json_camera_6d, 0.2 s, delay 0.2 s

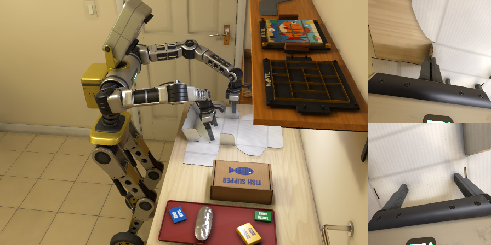R 151 43 1745, 29 81 50, -21 57 -80, 109. L 264 -64 1822, 5 82 57, -20 57 -80, 2. Base. Camera 1060, -4 -82 -57
{"right": {"position": [0.151, 0.043, 1.745], "rotation": [0.933, -0.127, -0.337, -0.210, 0.569, -0.795], "gripper": 0.109}, "left": {"position": [0.264, -0.064, 1.822], "rotation": [0.978, 0.074, -0.195, -0.203, 0.568, -0.798], "gripper": 0.002}, "base": [0.000, 0.000, 0.000]}

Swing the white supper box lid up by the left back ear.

{"right": {"position": [0.151, 0.054, 1.753], "rotation": [0.934, -0.120, -0.335, -0.212, 0.568, -0.795], "gripper": 0.110}, "left": {"position": [0.230, -0.078, 1.820], "rotation": [0.973, 0.022, -0.230, -0.201, 0.571, -0.796], "gripper": 0.000}, "base": [0.000, 0.000, 0.001]}
